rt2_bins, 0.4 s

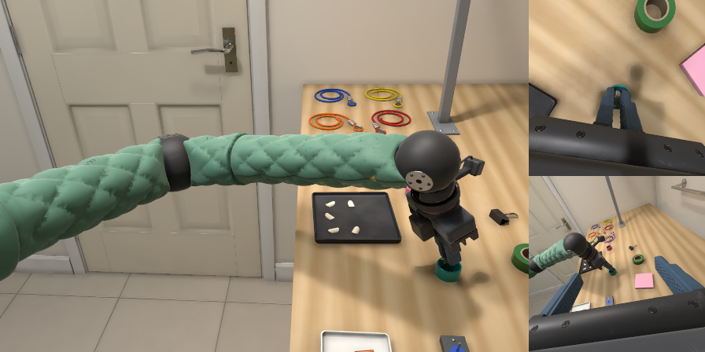R 731 -230 288, 57 77 -29, 78 -62 -11, 110. L 834 59 43, 35 -8 -93, -23 -97 0, 11. Camera 264 -307 584, 43 73 -53, 85 -53 -4

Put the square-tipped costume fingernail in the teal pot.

0 128 128 128 128 128 128 0 128 127 126 128 128 128 235
